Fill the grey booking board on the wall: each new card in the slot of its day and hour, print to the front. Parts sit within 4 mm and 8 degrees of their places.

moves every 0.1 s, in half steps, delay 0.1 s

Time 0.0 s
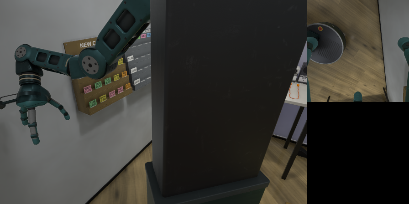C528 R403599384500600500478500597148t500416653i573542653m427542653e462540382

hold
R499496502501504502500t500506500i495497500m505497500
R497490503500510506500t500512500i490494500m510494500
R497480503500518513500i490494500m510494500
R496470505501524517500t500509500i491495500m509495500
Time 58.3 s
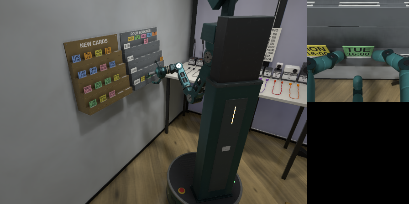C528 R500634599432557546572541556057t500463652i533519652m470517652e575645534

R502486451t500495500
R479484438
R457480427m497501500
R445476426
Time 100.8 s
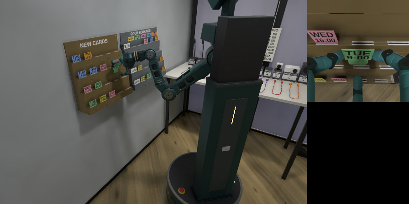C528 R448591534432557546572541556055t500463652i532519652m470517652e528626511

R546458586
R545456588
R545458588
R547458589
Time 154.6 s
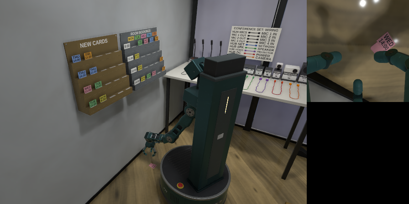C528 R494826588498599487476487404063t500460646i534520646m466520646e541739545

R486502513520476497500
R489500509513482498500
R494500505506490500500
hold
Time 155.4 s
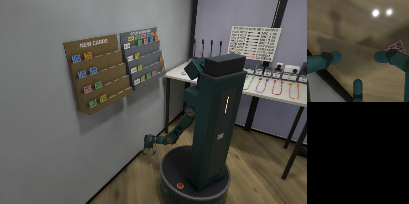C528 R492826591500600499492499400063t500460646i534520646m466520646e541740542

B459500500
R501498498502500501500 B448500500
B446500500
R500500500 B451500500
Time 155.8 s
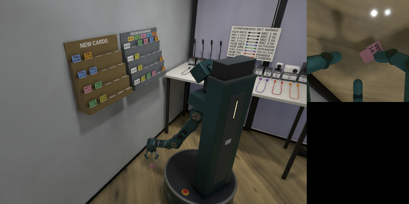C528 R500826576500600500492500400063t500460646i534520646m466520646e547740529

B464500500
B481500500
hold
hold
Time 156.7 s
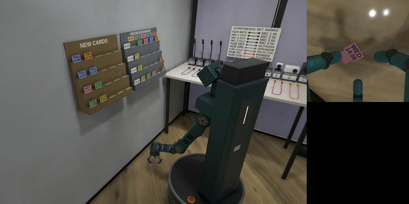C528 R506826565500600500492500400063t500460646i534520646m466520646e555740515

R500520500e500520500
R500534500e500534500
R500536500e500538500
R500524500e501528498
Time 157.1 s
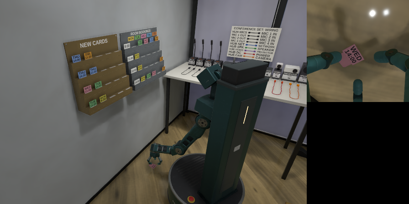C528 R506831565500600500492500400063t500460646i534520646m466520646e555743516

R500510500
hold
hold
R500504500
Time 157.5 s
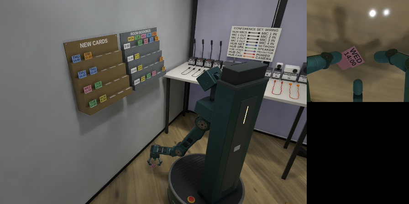C528 R506833565500600500492500400063t500460646i534520646m466520646e555747515

R500516500e500516500
R500530500e502534499
R500538500e502544499
R500532500e501534498
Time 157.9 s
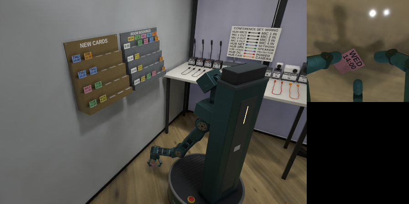C528 R506837565500600500492500400063t500460646i534520646m466520646e555750516

Re500518500
R500504500
hold
hold
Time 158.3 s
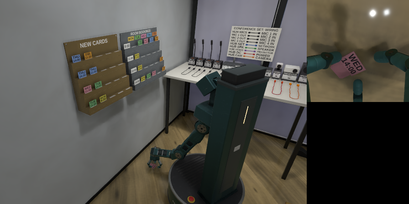C528 R506841565500600500492500400063t500460646i534520646m466520646e555754515

hold
R501502498
hold
R501502498
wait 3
R501508498t500503498i499499500
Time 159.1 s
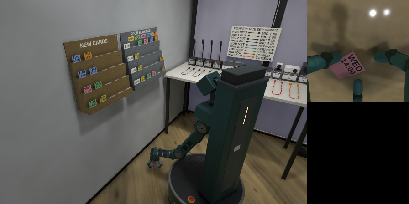C528 R506841565500600500492500400063t500460646i534520646m466520646e555754515

R501514498t500504499i497498499m503498499
R501516498501500498500t500502498i498499497m502499497
R500514500t500501500i498499499m503499499
R500514500i499499500
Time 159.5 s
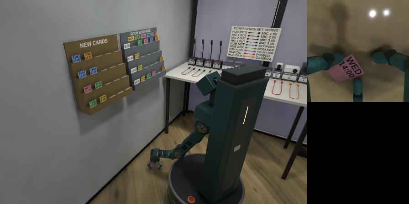C528 R506843564501600500492500400057t500463645i532518644m468518645e553754516

R500512500t500501500i499499500m501499500
R501514498
Rt500501499i498499499
Rm501499499
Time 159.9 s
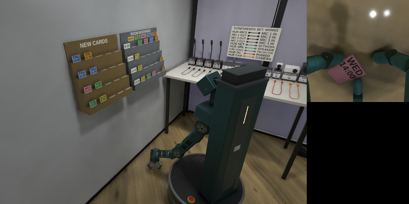C528 R506844565501600501492501400057t500464644i533519644m469518644e552753517

Ri497498499
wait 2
Rt500501500
hold
R503512497
Rt500502499i497498499
hold
R503514497m502499499
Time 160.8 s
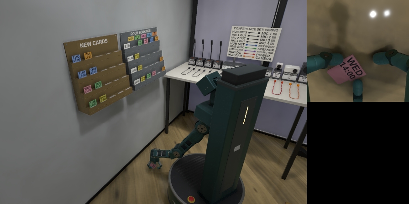C528 R505844565500600501492501400056t500464642i532518642m469518642e552753517

R503512497
hold
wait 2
R503502497t500503499i496498499m503498499
R503492497
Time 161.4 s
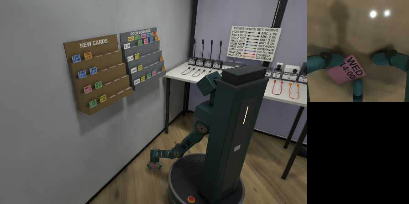C528 R505845565501600501492501400054t500465641i531518641m470517641e551752517

R502482499
R500476500i498499499
hold
R500494500t500503498
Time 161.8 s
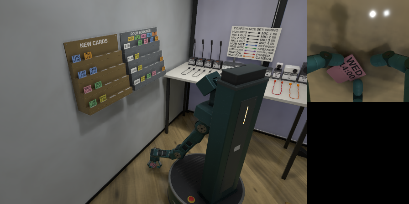C528 R506842564501600500492500400051t500465641i528516640m470517641e554754516

Rt500504498m503498498
hold
hold
R500494500e502494499
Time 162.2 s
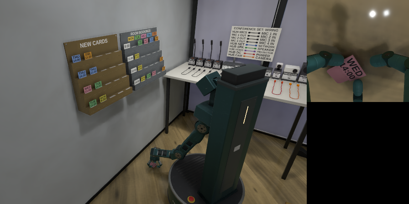C528 R506841564500600500492500400051t500465640i527516640m470518641e554754515

R500482500e502482499
R500468500e500468500
R500456500e502460499
R500446500e507460496
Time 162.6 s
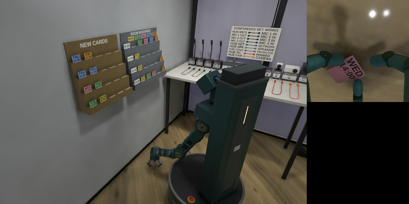C528 R506837564501600500492500400051t500465640i527516640m469518641e555751515

R500450500e506460495
R500456500e502460499
R500462500e500458500
R500460500e500458500
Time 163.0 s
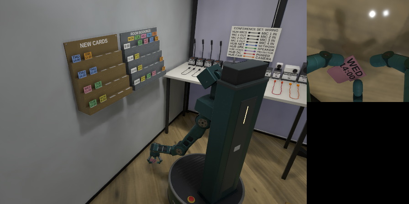C528 R506827564501600500492500400051t500465640i527516640m469518641e556743515

R500458500e500458500
R498458499e500458500
R500460500e500458500
R500460500e500458500
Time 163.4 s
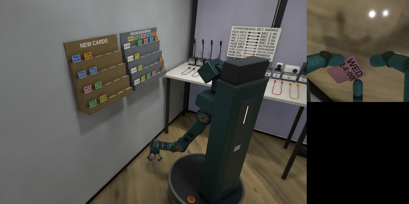C528 R506819564500600500492500400051t500465640i527516640m469518641e555734515

R500458500e500458500
R500460500t500503499m505498498e500458500
R500462500e500458500
R500462500e500458500
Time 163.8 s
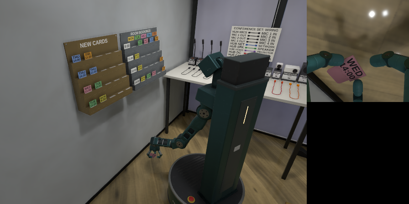C528 R506810564501600500492500400051t500465641i527516640m470518641e555726515

R500466500e497456503
R500478500e494462505
hold
hold
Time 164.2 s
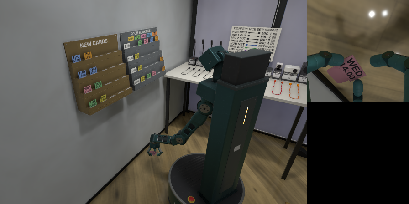C528 R506803564500600500492500400051t500465641i527516640m470517641e555717515

hold
hold
hold
R500500500 B502500500
Rm505499498 B509500500
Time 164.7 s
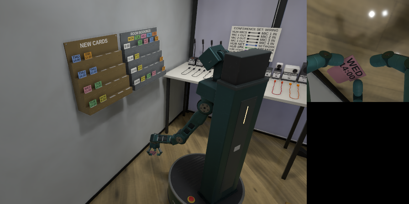C528 R506804564500600500492500400051t500465641i527516640m470517641e554717515

Rm505499498 B515500500
Rm505499498 B514500500
Rm505499498 B507500496
Rm505499499 B501500483
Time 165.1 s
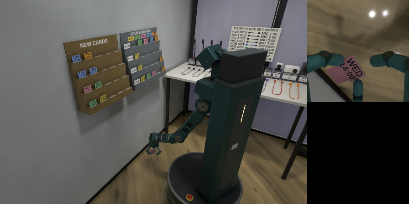C528 R504804568501600500492500400051t500465641i527516640m470517641e552717519

Rm505499499 B499500464
R501500502m505499499 B499500447
Rm505499498 B500500436
Rm505499498 B500500432
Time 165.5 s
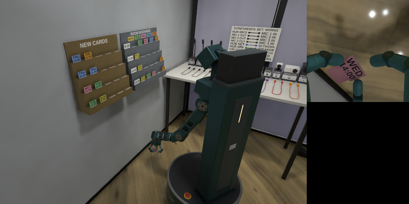C528 R511804576501600500484500401051t500465641i527516640m470517641e556717523

Rm505499498 B500500435
Rm505499498 B500500445
Rm505499498 B500500459
Rm505499498 B500500478
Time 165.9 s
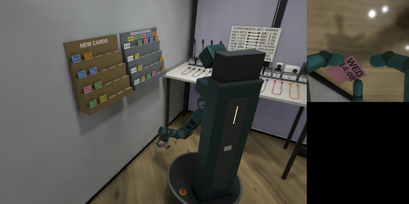C528 R530804590501600500466500406051t500465641i527516640m470517641e564717529

Rm505499498
R499500498m505499498
Rm505499499
Rm505499499
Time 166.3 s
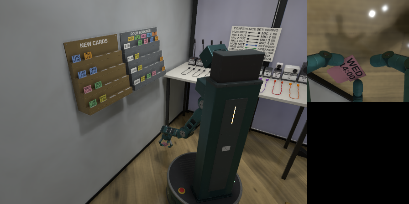C528 R534804592500600500462500407051t500465641i527516640m470517641e566717530

Rm505499499
Rm505499498
Rm505499498
Rm505499498
Rm505499498
Rm505499498
Rm505499498
R500494500m505499498
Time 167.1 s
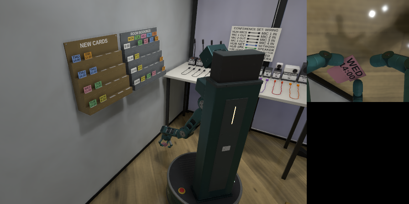C528 R534804592501600500462500407051t500465641i527516640m470517641e565717530

R500486500m505499498e500488500
R500478500m505499499e499474502
R500470500m505499499e498464501
R500462500m505499499e500460500
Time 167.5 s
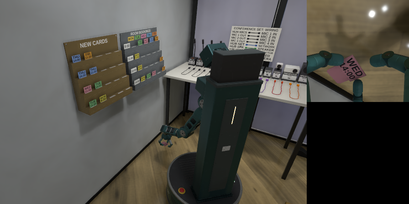C528 R534801592501600500462500407051t500465641i527516640m470517641e566715530

R500454500m506499498e501458498
R500446500m506499498e504458495
R501446498m506499498e504460495
R500452500m505499498e502458499
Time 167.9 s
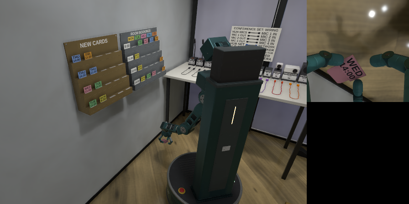C528 R534792592501600500462500407051t500465641i527516640m470517641e566706530

R500456500m505499498e500456500
R500458500m505499498e499456502
R500456500m505500498e500456500
R500454500m505500498e500456500
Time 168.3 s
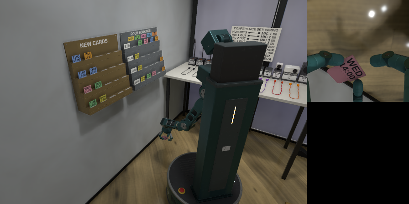C528 R534782592501600500462500407051t500465641i527516640m470517641e566698529

R500456500m506499498e499454502
R500456500m506499499e499454502
R499454502m506500499e500456500
R499454502m505500499e500458500
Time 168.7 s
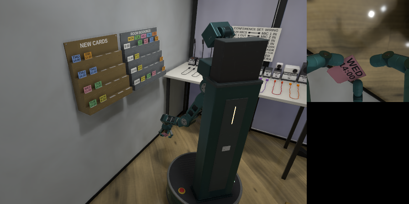C528 R534773592501600500462500407051t500465641i527516640m470517641e566688529

R500458500m506500498e500458500
R501460498m506499498e500456500
R500458500t500503499m506499498e500456500
R500458500m505500498e500456500
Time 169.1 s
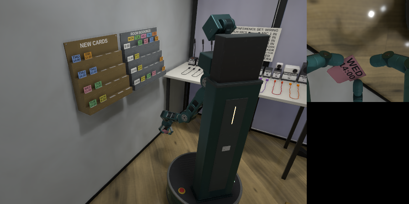C528 R534764592501600500462500407051t500465641i527516640m470517641e566680529

R500460500m506500498e499456502
R500458500m506500498e500456500
R500454500m506500498e500456500
R500456500m506500498e500456500
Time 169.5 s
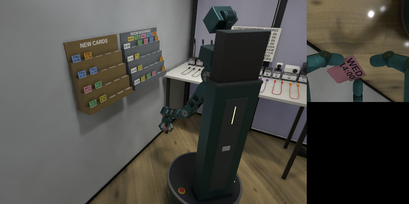C528 R534755592501600500462500407051t500465641i527516640m470517641e566670529

R500458500m505500498e500456500
R500456500m505500498e500458500
R500454500m505500498e500458500
R500458500m506500498e500456500
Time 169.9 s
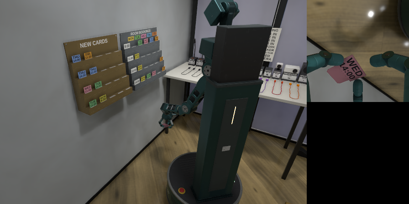C528 R534746592501600500462500407051t500465641i527516640m470517640e566662529

R500460500m506500499e499456502
R500458500m505500499e499456502
R500458500m505500499e499456502
R500464500m506500498e497454503
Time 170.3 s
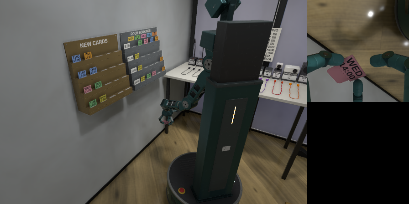C528 R534737592501600500462500407051t500465641i527516640m470517641e566653529

R500474500m506500498e496458505
R500482500m506500498e497472503
R500490500m505500498e500488500
Rm505500499
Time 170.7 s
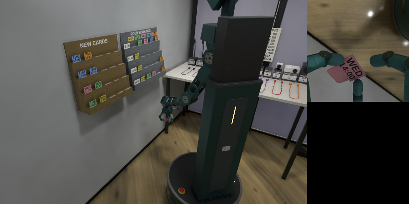C528 R534732592500600500462500407051t500465641i527516640m470517640e565644530

Rm505500499
Rm505500499
Rm506500498
Rm506500498
R499496502499504502500m506500498
R498494506500510508500m505500499
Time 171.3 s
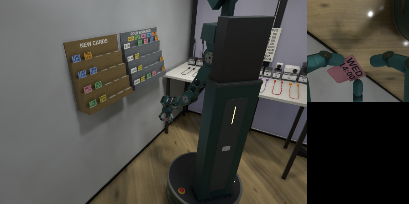C528 R534731592500600500462500407051t500465641i527516640m470517641e565644530

R497488512500520515500m505500499
R496484515499528518500m505500499
R492480519498532520500m506500498
R492478519498532522500m506500498
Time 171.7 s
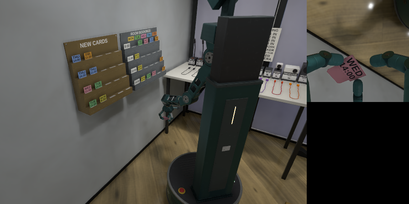C528 R533729594492600500451496413051t500465641i527516640m470517641e567644531

R492476521498532522500m506500498
R492476521498530522500m505500499
R492476521500530523500m505500499
R492476521498532522500m505500499
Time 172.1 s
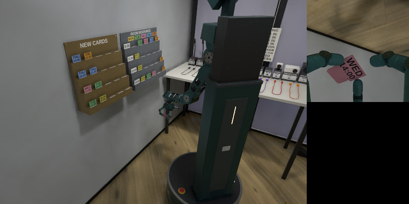C528 R531724598476597502434486426051t500465641i527516640m470517641e568644532

R492474521498532522500m506500498
R492470521498530522500m505500498
R492472519498530522500m505500498
R490470520497530524500m505500499
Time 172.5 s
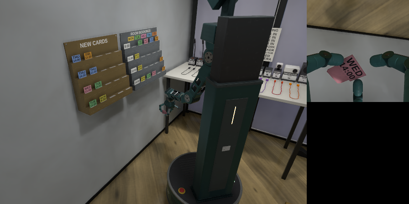C528 R529719602462592507423473442051t500465641i527516640m470517641e571645533

R491470518497530524500m505500499
R493468517497530524500m505500499
R493468517495530524500m505500498
R493466517495528524500m505500498
